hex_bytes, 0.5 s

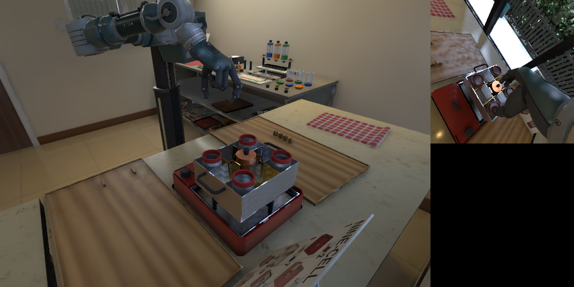R 7 196 596, -1 100 0, 92 1 -39, 59, tips 15 10 125, 24 84 125, 7 84 125, -10 40 66, -21 39 60. Base. Camera 1277, -1 50 86, 100 2 0

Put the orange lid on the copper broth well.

done
